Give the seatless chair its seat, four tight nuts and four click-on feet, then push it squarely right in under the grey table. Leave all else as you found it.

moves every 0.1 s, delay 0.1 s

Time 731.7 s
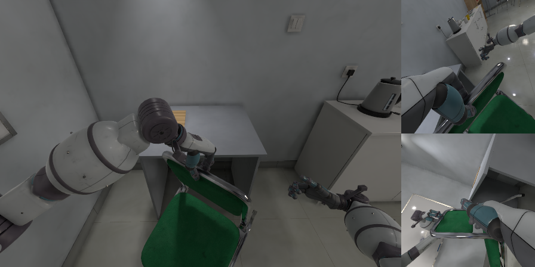C536 R605654345423478440437510577000t583617598i533600629m507605637e620626261 L497609343495600496419493442009t527456653i524424655m507428654e381596291 E500535

L501484499500513499500e496493504
L500484499500512500500e497493504
L500483500500512499500e500494505
L501484500500513499500e500495505
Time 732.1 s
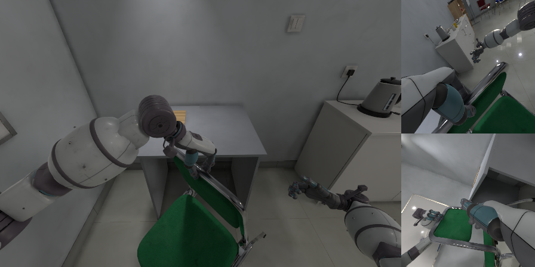C536 R605654345423478440437510577000t583617598i533600629m507605637e620626261 L497609344494600497410493458009t526455653i524424655m507427654e381595292 E500535

L501485500501512499500e500495505
L501484500501512499500e500494505
L500484501501512499500e500494505
L500484501501512499500e502494506
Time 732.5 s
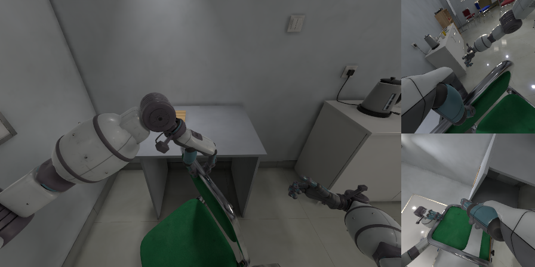C536 R605654345423478440437510577000t583617598i533600629m507605637e620626261 L497609344494600498403494475010t525455653i524424655m507426655e382594294 E500535

L500484501501511500500e502494506
L500484501501511500500e502494506
L500484502500512500500e504495507
L500484502500512500500e505494508
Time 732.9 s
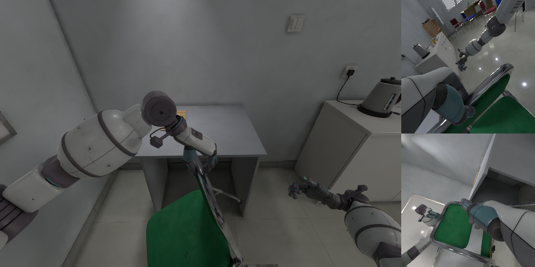C536 R605654345423478440437510577000t583617598i533600629m507605637e620626261 L497609345494600500401494492010t525455653i524424655m507426654e383593295 E500535

L501484504500512500500e506493509
L501484505500512499500e507493509
L501484505499512499500e508494509
L501484506499512499500e508493509
